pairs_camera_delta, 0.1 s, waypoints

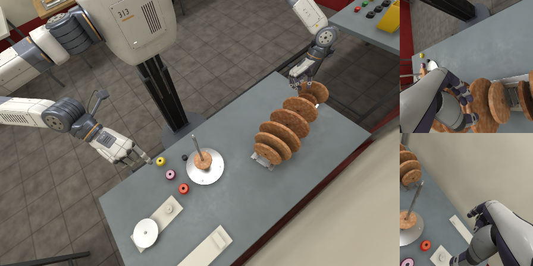R -198 72 577, 27 51 82, 83 31 -46, 60, tips 15 -5 124, 15 98 125, 6 43 74, -10 41 66, -21 39 59. L 468 -212 842, 36 79 49, 86 -8 -51, 18, tips 15 -14 124, 20 -47 121, 5 -48 120, -10 -38 59, -21 -38 54. Base. Camera 1634, -15 -46 -87

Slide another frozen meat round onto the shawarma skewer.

R: position x=+0 y=+0 z=+1 rotation rx=+0.3 ry=-0.2 rz=+0.1 thumb thumb_x=+0 thumb_y=+0 thumb_z=+0 index index_x=-1 index_y=+2 index_z=+0 middle middle_x=+0 middle_y=+0 middle_z=+0 ring ring_x=+0 ring_y=+0 ring_z=+0 little little_x=+1 little_y=+0 little_z=+0 | L: position x=+5 y=-10 z=+14 rotation rx=-3.3 ry=-5.3 rz=-6.5 grip=+1 thumb thumb_x=+0 thumb_y=+1 thumb_z=+0 index index_x=+0 index_y=+1 index_z=-1 middle middle_x=+0 middle_y=+0 middle_z=+0 ring ring_x=+0 ring_y=+0 ring_z=+0 little little_x=+0 little_y=+0 little_z=+1 | base forward=+0 left=-1 turn_left=+0.0
